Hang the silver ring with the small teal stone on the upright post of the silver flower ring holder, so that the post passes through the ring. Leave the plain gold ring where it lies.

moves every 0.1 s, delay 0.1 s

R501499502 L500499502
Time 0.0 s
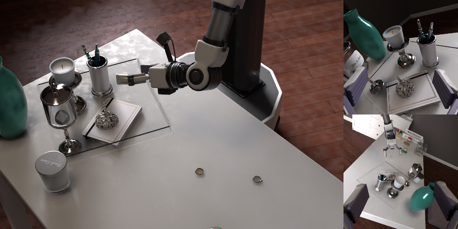C545 R378672611565530430441460429096e405630693 L462738526414530542551538577096e535660546

L502500498500498500500
L509505484501491499500
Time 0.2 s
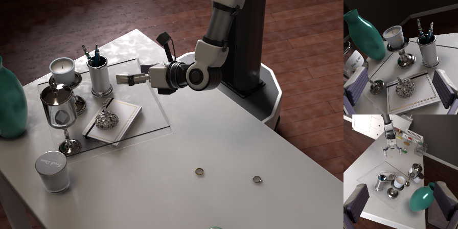C545 R378672611565530430441460429096e405630693 L462738526414530542551538577096e535660546

L523515460504479497500
L544527434508465494500
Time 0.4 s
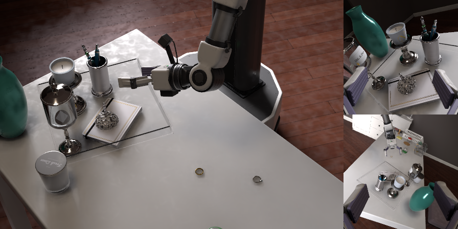C545 R378672612565530430441461429096e405630693 L464739522412530536546537581096e536661546

L569538415512453492500
L596548408515445491500
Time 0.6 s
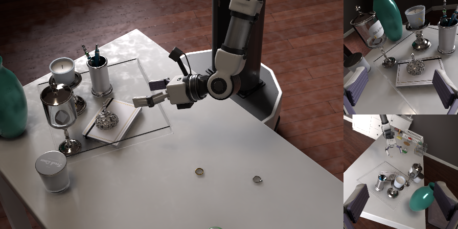C545 R378672611565530430441461429096e405630693 L473745509407532516525530592096e543664544

L619555414518442490500
L631556430519443490500
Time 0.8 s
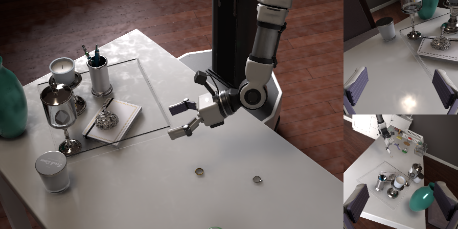C545 R379672611565530430441460429096e405630693 L493755491408537485492518598096e555669543

L626550452518450492500
L605540472514460494500
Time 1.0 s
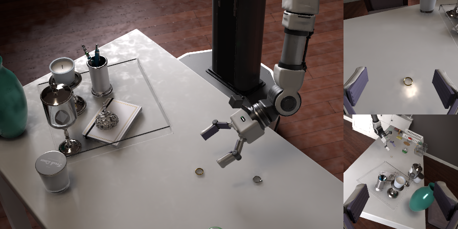C545 R379671611565530430441460429096e405630693 L518766479420545460459507591096e568674544

L568524487509474496500
L532510496504487497500
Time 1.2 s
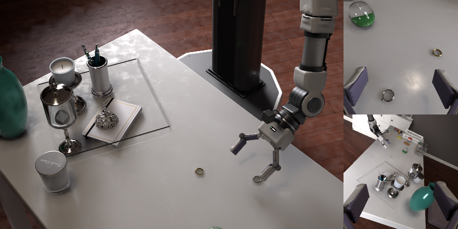C545 R379671611565530430441460429096e405630693 L537773475432551447439500579096e577678546

hold
hold
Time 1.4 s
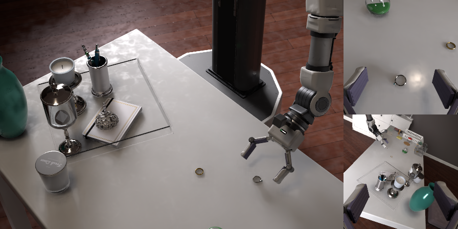C545 R379672611565530430441460429096e405630693 L541775474437554444434500575096e581679547

hold
R501499502
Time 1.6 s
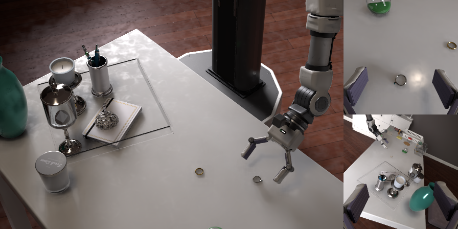C545 R378672611565530430441461429096e405630693 L541775474437554444433500575096e581679547

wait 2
L500497502
L500496503
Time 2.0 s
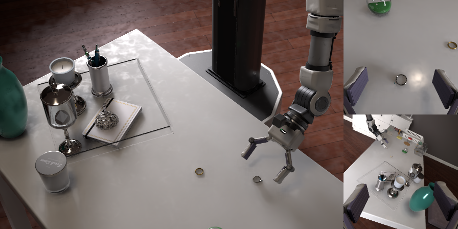C545 R379672611565530430441460429096e405630693 L541775474437554444433500575096e581679547

hold
hold
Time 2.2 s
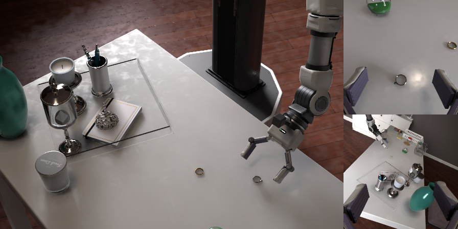C545 R378672611565530430441461429096e405630693 L541775474437554444433500575096e582678547

hold
hold
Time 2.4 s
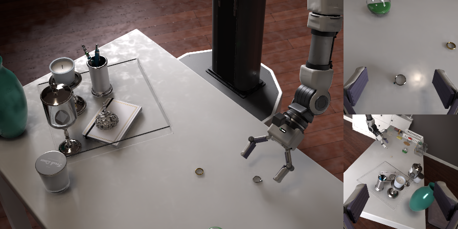C545 R378672612565530430441460429096e405630693 L541775475437554444433500575096e582678547

L500501501500500500460
L500504502500500500460
L500507502500499500460
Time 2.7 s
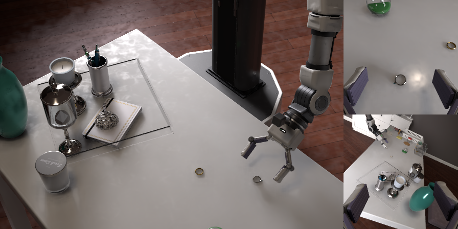C545 R378672611565530430441460429096e405630693 L541775475437554444433500575093e582678547

L500508502500499500465
L500508502
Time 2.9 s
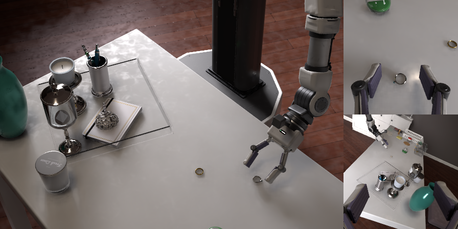C545 R378672611565530430441460429096e405630693 L541776475437554444433500574053e580679546

L501507502
L500504501
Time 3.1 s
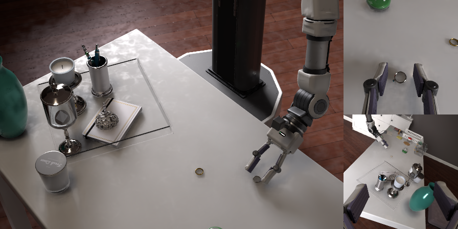C545 R378672611565530430441460429096e405630693 L541778475438554444433500574041e577681546

L500502501
hold
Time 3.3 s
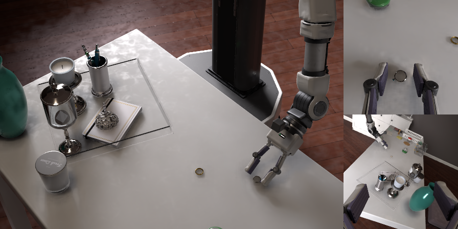C545 R378672611565530430441460429096e405630693 L541780475438554444433500574041e576682545

hold
hold
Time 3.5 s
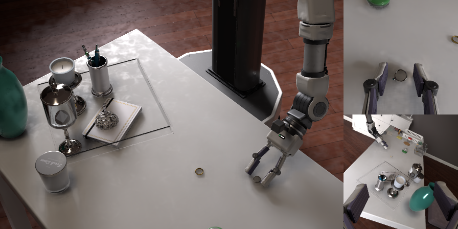C545 R378672611565530430441460429096e405630693 L541780475438554444433500574041e575682545

L500498502500500500460
hold
hold
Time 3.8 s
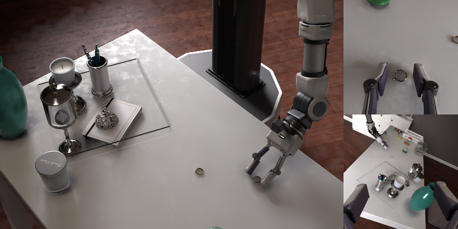C545 R378672611565530430441460429096e405630693 L541780475438554444433500574041e575682545

hold
hold
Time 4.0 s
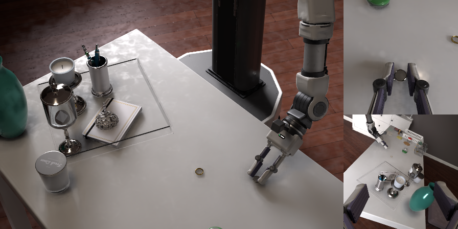C545 R378672611565530430441460429096e405630693 L541780475438554444433500574021e575682545

hold
L501496501
L501491501
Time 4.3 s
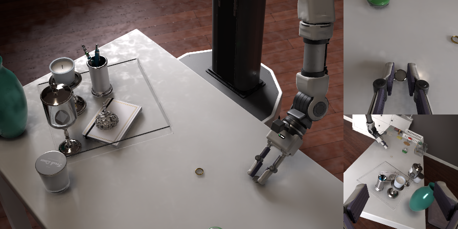C545 R378672611565530430441460429096e405630693 L541780475438554444433500574021e575682545

L501484501
L501478502
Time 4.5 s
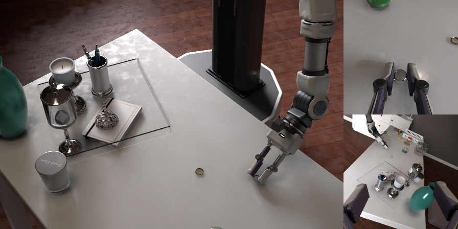C545 R378672611565530430441461429096e405630693 L541779475438554444433500574021e576681545

L500476501
L500479502
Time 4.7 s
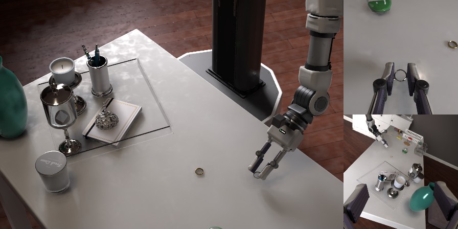C545 R378672611565530430441461429096e405630693 L541775475438554443433500574021e581679547

L500486502
hold
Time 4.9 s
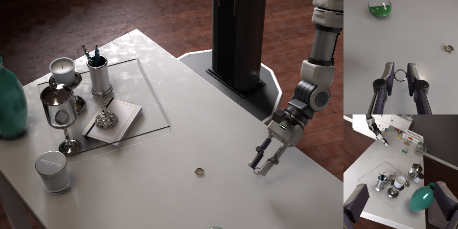C545 R379672612565530430441460429096e405630693 L541771475438554444433500574021e586677549

hold
L500497501
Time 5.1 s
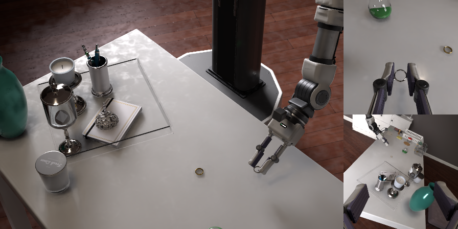C545 R378672612565530430441460429096e405630693 L541771475438554444433500574021e588677550

hold
hold
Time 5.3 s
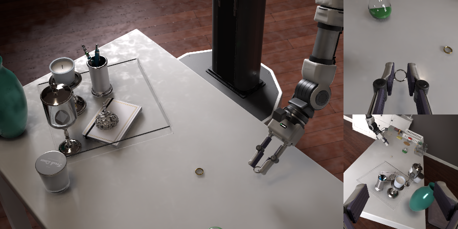C545 R378672611565530430441461429096e405630693 L541770475438554444433500574021e588677550

L495491505500502500500
L487483510500504500500
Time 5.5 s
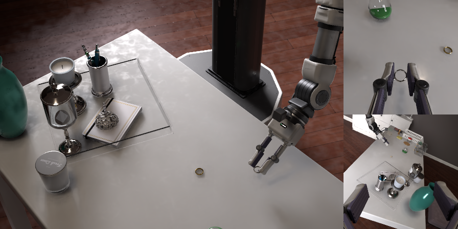C545 R378672611565530430441460429096e405630693 L541770475438554444433500574021e589676550

L477475516500506500500
L469471523500508500500
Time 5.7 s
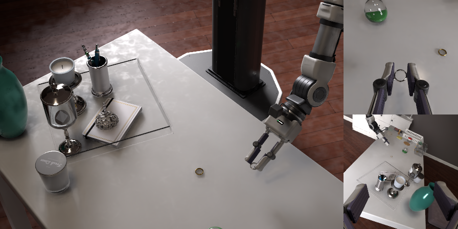C545 R378672611565530430441461429096e405630693 L538767476436555446435500576021e592676551

L462470528500509501500
L458473531499510501500
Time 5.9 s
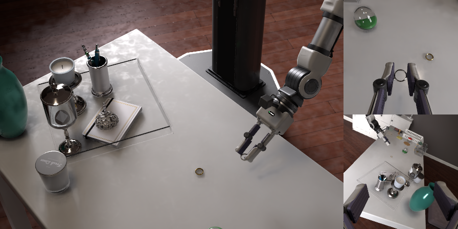C545 R378672612565530430441460429096e405630693 L531762480434555449439500579021e598676554

L455477533499510501500
L454481534500510500500
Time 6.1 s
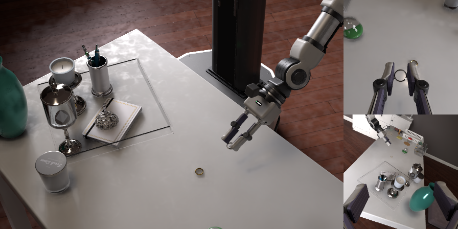C545 R379671612565530430441460429096e405630693 L523757485431554453444500583021e602679557

L453485534501510500500
L452489534500510500500
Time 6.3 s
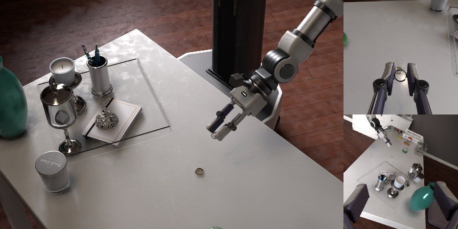C545 R378672611565530430441461429096e405630693 L514754491428554457449500586021e600675555

L451492534500510500500
L450493534500510500500
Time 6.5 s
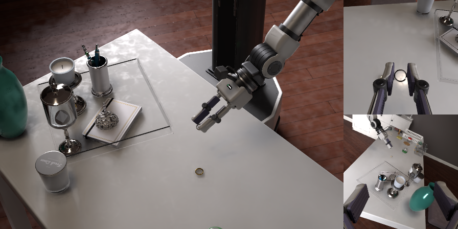C545 R378672611565530430441460429096e405630693 L504752497425554462455500589021e592668552

L449494534500510500500
L449495533500510500500
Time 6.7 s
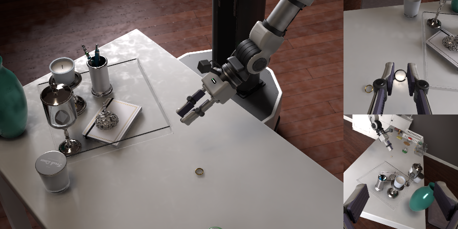C545 R378672611565530430441460429096e405630693 L495751503423554467461500592021e581661549

L449497532500510500500
L450498531500510500500
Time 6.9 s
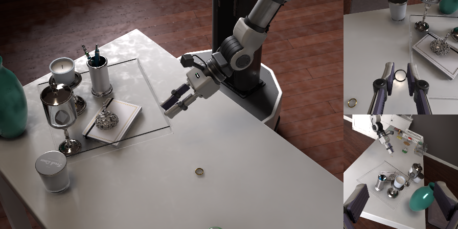C545 R378672611565530430441460429096e405630693 L484751508421555472467500594021e568656547

L449499530500510500500
L449500528500510500500
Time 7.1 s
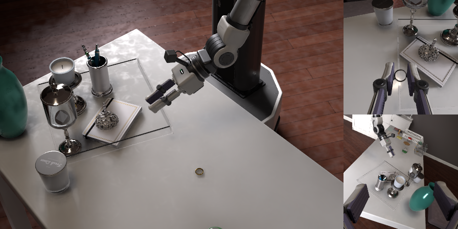C545 R378672611565530430441460429096e405630693 L474751514420555477473500596021e555653546

L450501526500509500500
L454502522500508501500
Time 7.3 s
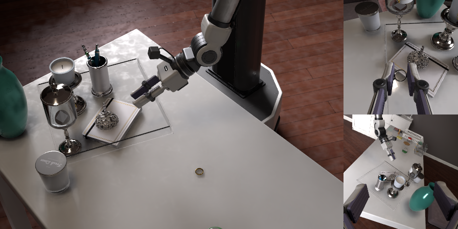C545 R378672611565530430441460429096e405630693 L464751518419555483479500598021e542651548

L460502518500507501500
L466502514500507501500
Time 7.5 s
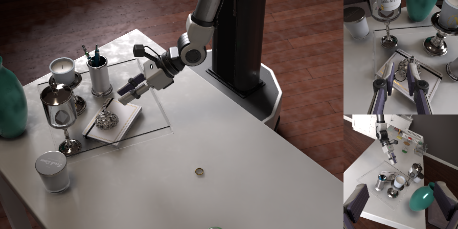C545 R378672611565530430441461429096e405630693 L455752522418555487484500599021e531651550

L474501510500505500500
L481500507499503500500
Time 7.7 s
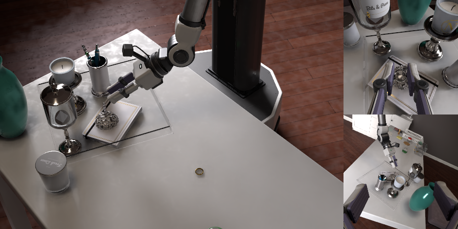C545 R378672612565530430441460429096e405630693 L449753524417555491488500599021e523652552

L489499504499502500500
L494499503
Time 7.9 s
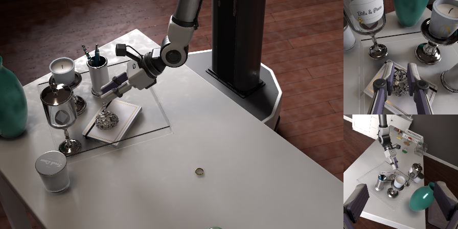C545 R378672612565530430441460429096e405630693 L445753525417555492490500600021e518652553

L498499501
hold
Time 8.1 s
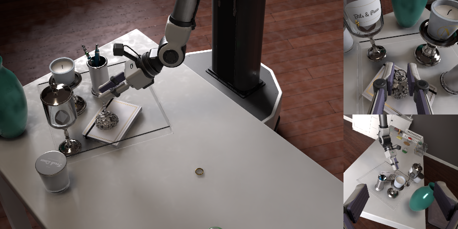C545 R378672612565530430441460429096e405630693 L444753526417555492491500600021e517653554

hold
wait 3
L501499501
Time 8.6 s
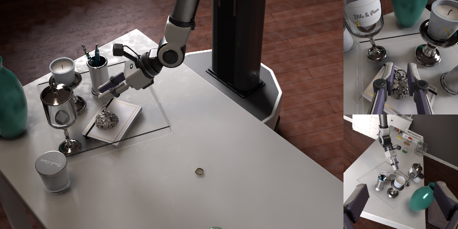C545 R378672612565530430441460429096e405630693 L444753526417555492491500600021e516653554

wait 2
L500503501
L499506501
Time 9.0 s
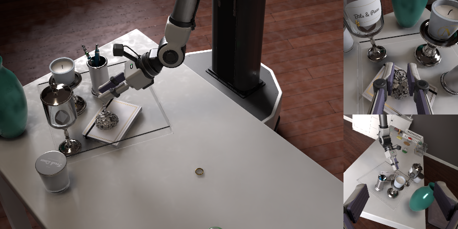C545 R378672612565530430441460429096e405630693 L444753526417555492491500600021e516653554

L498510501
L498511501
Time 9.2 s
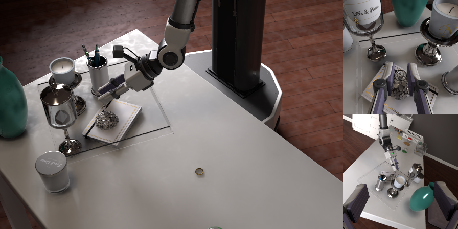C545 R378672612565530430441460429096e405630693 L444755525417555492491500600021e516654554

L499512501
L500513501
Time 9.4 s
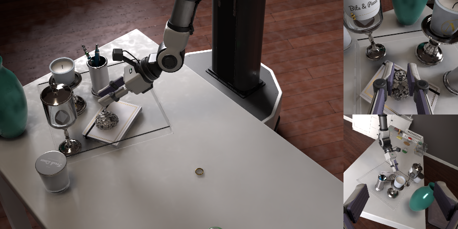C545 R378672611565530430441460429096e405630693 L443758525417555492491500600021e514656554

L501515502
L501518502
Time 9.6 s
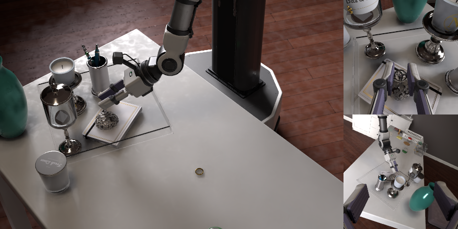C545 R378672612565530430441460429096e405630693 L443760525417555492491500600021e513658554

L501518501
L501517501
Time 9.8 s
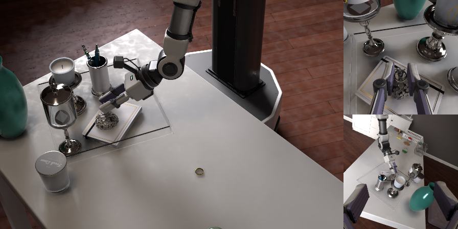C545 R378672612565530430441460429096e405630693 L443764526417555492491500600021e512661554

L501514501
L501511501
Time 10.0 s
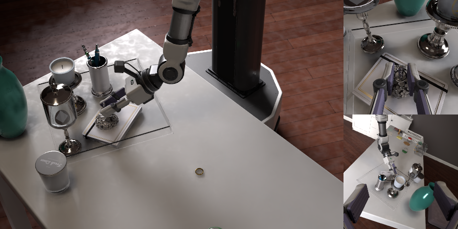C545 R378672611565530430441460429096e405630693 L443768525417555492491500600021e511664554

L501507501
L500504501
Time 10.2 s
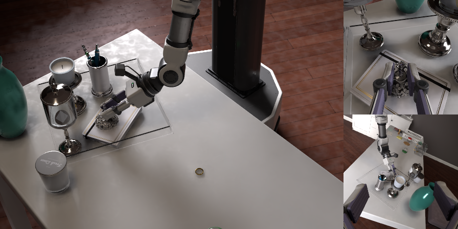C545 R378672611565530430441460429096e405630693 L443770525417555492491500600021e510667554

hold
hold
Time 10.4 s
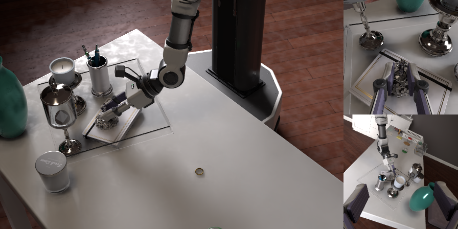C545 R378672612565530430441460429096e405630693 L443771525417555492491500600021e509668554

hold
L501499502500500500520
hold
